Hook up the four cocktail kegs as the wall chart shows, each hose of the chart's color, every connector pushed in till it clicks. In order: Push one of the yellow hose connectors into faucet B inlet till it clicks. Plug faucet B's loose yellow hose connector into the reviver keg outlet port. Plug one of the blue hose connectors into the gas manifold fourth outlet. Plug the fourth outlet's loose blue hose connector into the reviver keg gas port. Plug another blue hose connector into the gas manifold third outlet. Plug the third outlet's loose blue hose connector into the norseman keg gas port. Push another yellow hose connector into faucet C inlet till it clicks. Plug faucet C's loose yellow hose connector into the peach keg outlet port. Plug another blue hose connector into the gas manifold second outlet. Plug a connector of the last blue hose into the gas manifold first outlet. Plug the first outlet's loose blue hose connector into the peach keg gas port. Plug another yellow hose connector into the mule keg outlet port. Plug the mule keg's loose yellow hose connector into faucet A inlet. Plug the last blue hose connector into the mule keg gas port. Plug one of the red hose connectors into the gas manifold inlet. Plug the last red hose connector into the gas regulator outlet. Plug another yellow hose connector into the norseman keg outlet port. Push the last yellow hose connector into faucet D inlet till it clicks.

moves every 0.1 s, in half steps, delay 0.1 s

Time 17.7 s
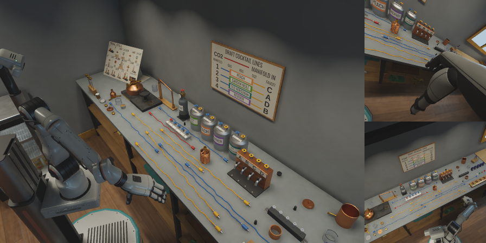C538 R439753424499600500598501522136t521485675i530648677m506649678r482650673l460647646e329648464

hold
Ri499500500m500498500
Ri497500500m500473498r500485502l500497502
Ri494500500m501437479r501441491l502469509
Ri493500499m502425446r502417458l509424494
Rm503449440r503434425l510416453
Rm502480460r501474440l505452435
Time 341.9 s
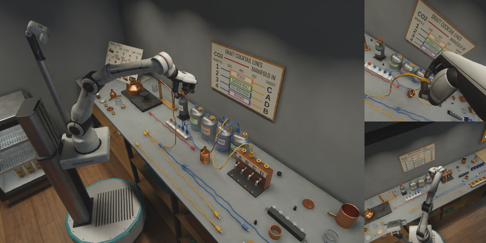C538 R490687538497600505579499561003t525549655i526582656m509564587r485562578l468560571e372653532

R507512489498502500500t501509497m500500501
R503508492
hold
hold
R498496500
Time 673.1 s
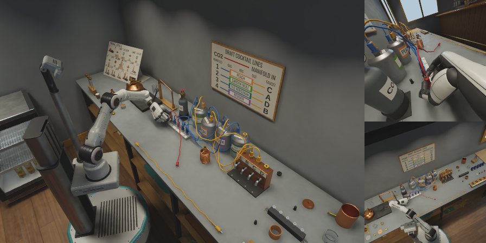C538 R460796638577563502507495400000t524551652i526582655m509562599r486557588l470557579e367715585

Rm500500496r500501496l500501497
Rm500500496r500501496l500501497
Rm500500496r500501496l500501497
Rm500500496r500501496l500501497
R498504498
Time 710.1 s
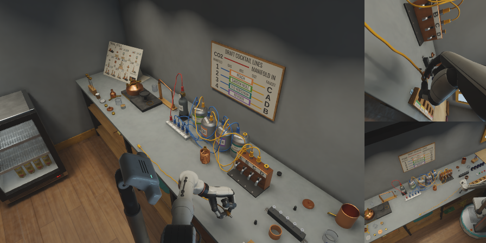C538 R542778417534581453580502560002t524550653i531583657m509564588r486561579l469560572e486681330

R555432522530502519500i500477485
R549438521530502519500t505522489
R546442519530502517500
R546442519530502517500
R546444519532502517500
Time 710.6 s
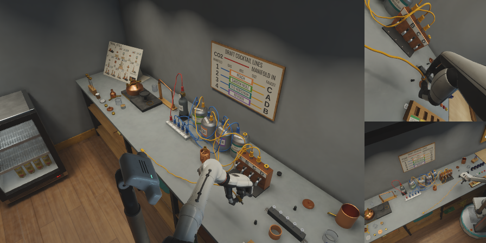C538 R555762425516596476581501559003t525549655i525583657m509564589r485561579l469560572e484681321

R546444519532502517500
R546446517530502517500
R546448517530502519500
R546448517532504519500
R546448517532504519500
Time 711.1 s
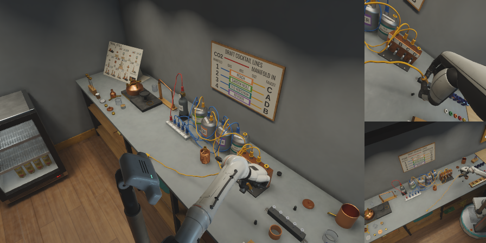C538 R567748433498600504582499557003t525549655i525583657m509564589r485561579l469560572e484681322

R542450517530502517500
R544450519530502517500
R540454518528504517500
R525472509519502510500
R508490501
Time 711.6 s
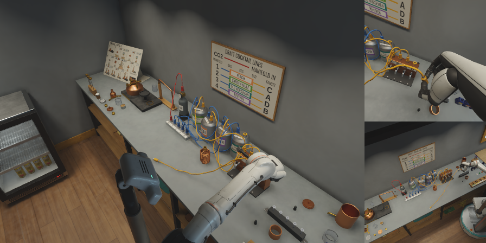C538 R577736439484595527584498555003t525549655i525583657m509564589r485561579l469560572e488681327

R500498498502502500500t503524486i505477486
R498500496
hold
hold
B498503500
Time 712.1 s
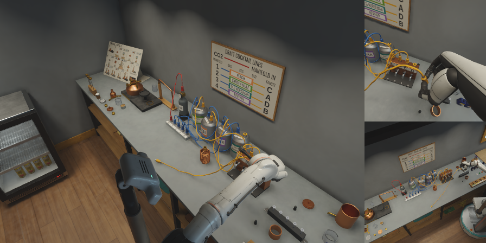C538 R577736439484595528584498554003t525549655i525583657m509564589r485561579l469560572e487681327

B494512500
B488526500
B482538500
B478547501
Rt502522488i505479488 B476552501
